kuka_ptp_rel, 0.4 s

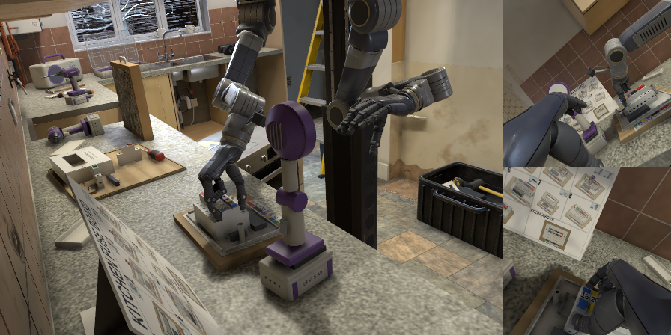R joints -22 50 -43 53 0 -67 81, 588 156 991, 8 30 -95, 97 -26 0, 28, tips 16 16 124, 15 73 125, 7 45 63, -10 43 56, -22 42 51. L joints 78 -17 3 124 80 -99 -74, 316 311 1091, 62 -17 -76, -74 21 -64, 96, tips 15 12 123, 21 -106 124, 4 -106 125, -13 -107 122, -28 -104 102. Torso joints 729. Base. Camera 1080 796 1402, -62 -69 -37, -71 69 -10

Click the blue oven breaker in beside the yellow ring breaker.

R: PTP_REL {A1 2.33, A2 1.34, A3 1.83, A4 7.73, A5 -0.01, A6 -9.35, A7 -1.12}
R: GRIP(40.9)
R: SET_thumb({thumb_x -0.5, thumb_y -7.4, thumb_z 0.1})
R: SET_index({index_x -0.1, index_y 11.1, index_z 0.2})
R: SET_middle({middle_x 0.0, middle_y -0.2, middle_z 5.5})
R: SET_ring({ring_x 0.1, ring_y -2.9, ring_z 4.8})
R: SET_little({little_x 0.1, little_y -2.1, little_z 3.7})
L: PTP_REL {A1 -0.01, A2 -0.04, A3 -0.01, A4 0.06, A5 -0.01, A6 0.02, A7 0.01}
